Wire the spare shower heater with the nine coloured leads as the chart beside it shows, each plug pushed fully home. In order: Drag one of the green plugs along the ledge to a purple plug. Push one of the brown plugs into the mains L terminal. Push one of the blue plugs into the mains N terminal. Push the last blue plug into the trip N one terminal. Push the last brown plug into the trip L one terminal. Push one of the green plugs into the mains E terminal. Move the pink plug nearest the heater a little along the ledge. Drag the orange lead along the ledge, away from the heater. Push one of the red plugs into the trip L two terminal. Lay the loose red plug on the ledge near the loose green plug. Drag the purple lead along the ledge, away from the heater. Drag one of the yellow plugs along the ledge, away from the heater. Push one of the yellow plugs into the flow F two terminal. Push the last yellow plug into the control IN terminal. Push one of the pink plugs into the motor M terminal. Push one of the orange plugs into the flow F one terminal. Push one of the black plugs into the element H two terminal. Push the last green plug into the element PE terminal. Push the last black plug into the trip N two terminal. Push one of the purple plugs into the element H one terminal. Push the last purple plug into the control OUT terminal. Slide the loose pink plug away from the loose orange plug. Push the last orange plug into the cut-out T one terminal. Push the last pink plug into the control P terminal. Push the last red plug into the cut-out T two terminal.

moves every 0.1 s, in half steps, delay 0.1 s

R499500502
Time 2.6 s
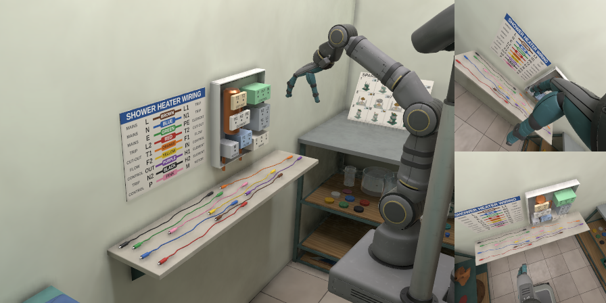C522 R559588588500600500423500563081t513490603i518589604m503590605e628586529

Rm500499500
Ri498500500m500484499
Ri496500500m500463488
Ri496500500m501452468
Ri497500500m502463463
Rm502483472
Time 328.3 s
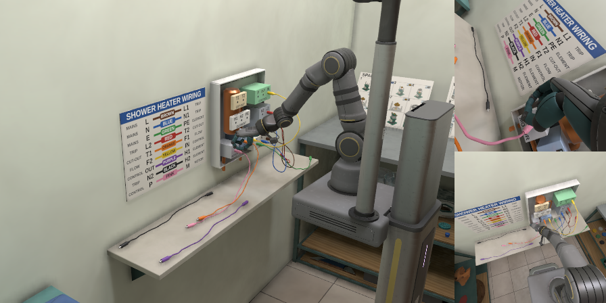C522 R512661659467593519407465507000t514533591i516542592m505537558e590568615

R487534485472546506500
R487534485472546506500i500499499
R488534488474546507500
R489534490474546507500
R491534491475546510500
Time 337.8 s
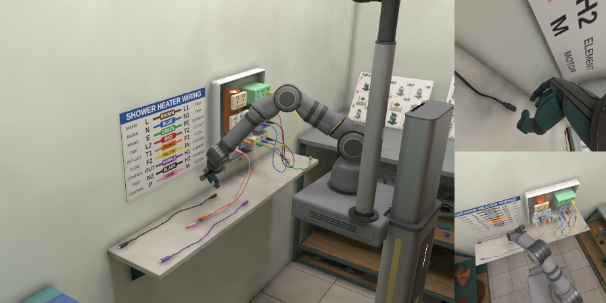C522 R490693651526594523447494585012t514522591i514557591m505537562e552597618

R497502505514462471500
R496502507516462472500
R496506507515466474500
R498510508513470478500
R500518509512476481500
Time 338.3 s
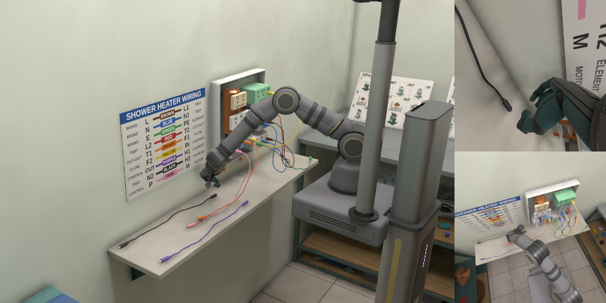C522 R489694653535585539427498568012t514522591i514557591m505537562e551599617

R504524511509480487500e489516490
R504520511506488492500
R503512508
hold
hold
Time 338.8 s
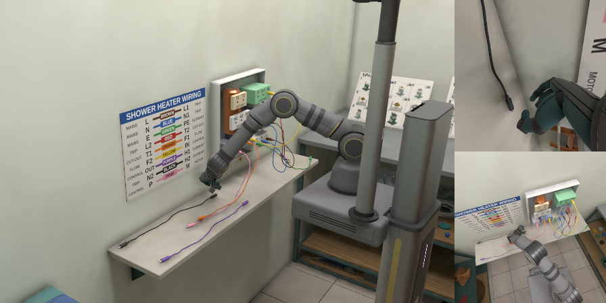C522 R489697655536581546421500562012t514522591i514557591m505537562e550601616

hold
R498518499
R496536498500502500500
R496548498
R500548500
R503540504500502500500
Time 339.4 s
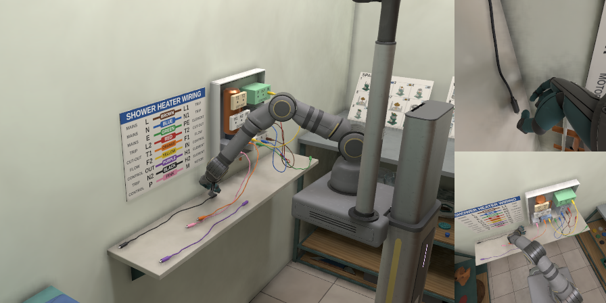C522 R489702654537581546422500562012t514522591i514557591m505537562e547606616

R504532506
R504524506
R503516504
hold
hold
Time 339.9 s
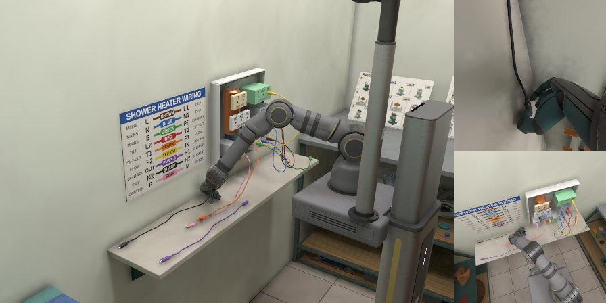C522 R489708655537581546422500563012t514522591i514557591m505537562e546610616

hold
Rt500502500i500497500
Rt501504500i501495500
hold
Rt501503500i501495500
Rt501502500i501496500
Ri500496500
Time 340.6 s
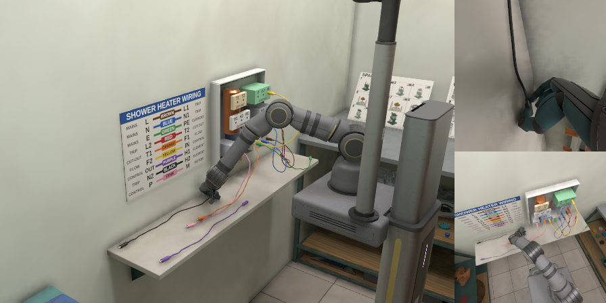C522 R489708655537581546422500563007t514526590i515553591m505537562e546610616

Rt500502500i500496500
Rt500503500i500496501
Ri500496501
Rt501499500i500500501
Rt501503498i501496498m500500499
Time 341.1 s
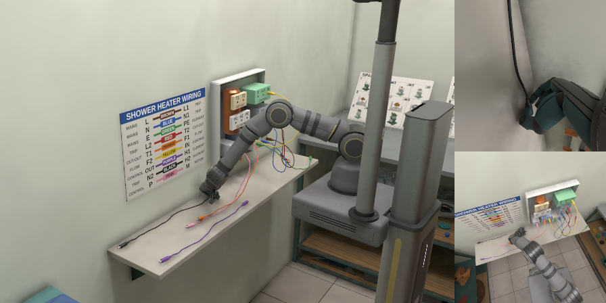C522 R489708655537581546422500563003t514527591i515549592m505537562e546610616

Rt502508495i502492495m500500497
Rt501511494i502489493
Rt501510495i502490495m500500497
Rt501511495i502489495m500500497
hold
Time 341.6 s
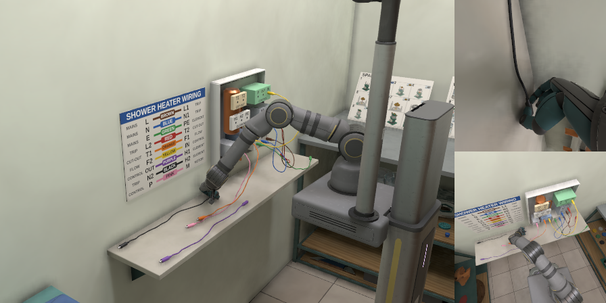C522 R489708655537581546422500563002t515528590i517548591m505537559e546610616

Rm500500497
Rt502511495
hold
Rt503511496m500500498
hold
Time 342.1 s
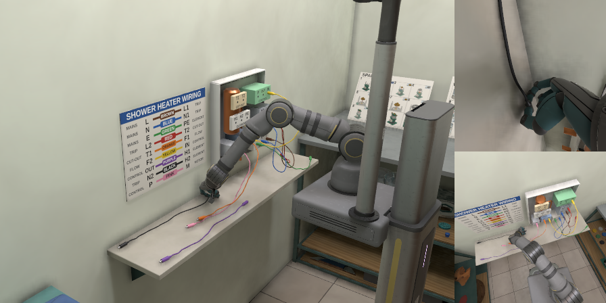C522 R489707655537581546423499563000t513529589i520547591m505537555e546610616

hold
Rt504511495i498490494m500501498
R502506496
R503494499
R505474503498498499500
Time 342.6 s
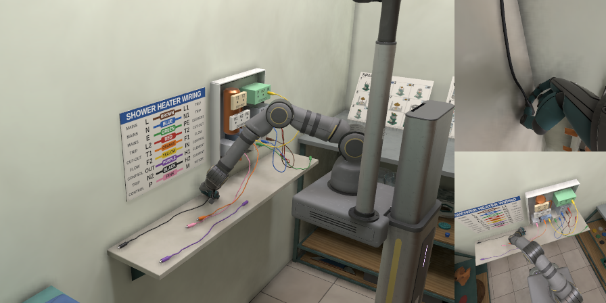C522 R489708654537581546422500563002t515528590i515548591m505538553e546610616

R516450499496490498500t502510495i502491495
R530430495492482498500t501506498i501495498
R544412493488470496500t501504498i501496498
R552402495485462495500
R555398498487456496500t501506497i501494497
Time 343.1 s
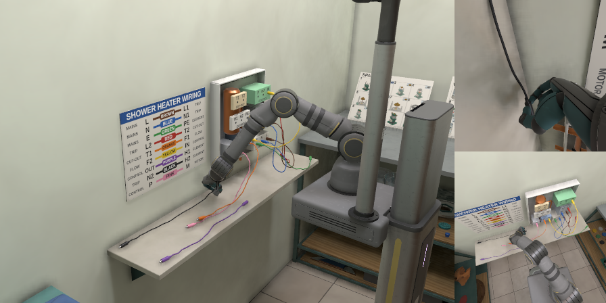C522 R493697654533582546416503554002t516528590i516548591m505538552e554594617

R554396504488452496500t501508497i501493496
R551396510491450500500t500509496i501492495
R548398515493448501500t501510496i502491495
R548400520495448502500t501511494i502490494
R548404524496448503500t501512494i502489494
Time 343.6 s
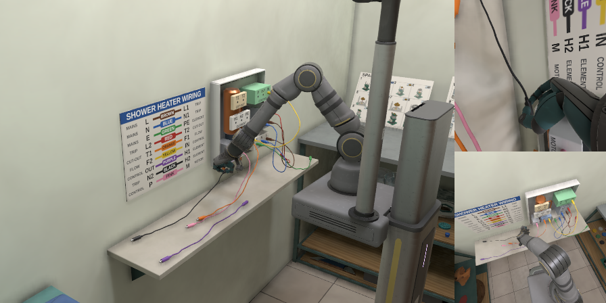C522 R502677655518585549403506524002t516528590i516548591m505538552e574575616

R551406528497448505500t501512494i501488493
R551408532497448505500
R554412536497448505500
R552416539497448505500
R549422545497448505500
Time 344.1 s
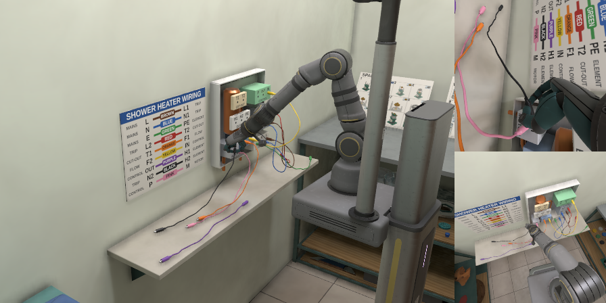C522 R511659660497586550401503489002t516529590i515547591m505538552e593567612

R547430550498448504500
R543436553498448504500
R540442554499448502500
R538450550499448502500
R534456544498448499500
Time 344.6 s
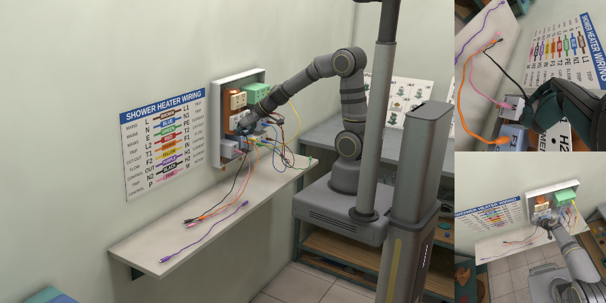C522 R519645669477586545411500455001t516529590i515547591m505538552e598566612

R532464534498450499500
R530472524498450499500
R526480515500454500500
R521486511500458500500
R509494509500466500500t500508496i502492496
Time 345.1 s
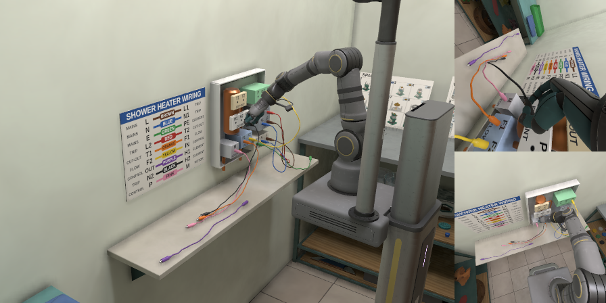C522 R525639674464587535431500428001t516529590i515547591m505538552e596568618

R500500509500474500500t499505498i501495498
R494502508499484502500
Ri500494497
hold
R499500502500498500500
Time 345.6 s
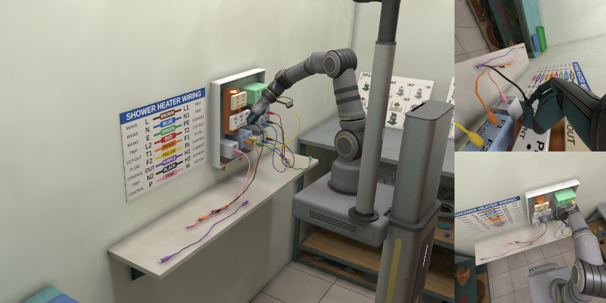C522 R525639676459587529442500419002t515528591i515548592m505538552e593569622

hold
hold
R496500504
R491498504
R487498507500498500500
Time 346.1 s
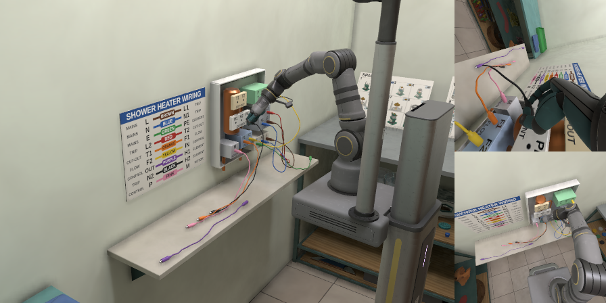C522 R524639676459587529443500418002t515528591i515548592m505538552e593569622

R487498509
R487498509500498500500
R487498509
R489498508
R489498508
